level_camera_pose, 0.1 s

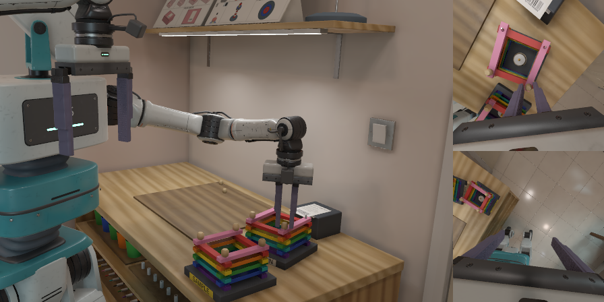R -224 166 765, 0 100 0, -49 0 -87, 128. L 171 451 1112, 0 100 1, 98 0 -20, 25. Base. Camera 572, 1 23 97, 100 -3 0
R444542441500600500451500413128 L543613528500600501598500480025 B500500500

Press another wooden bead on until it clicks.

hold
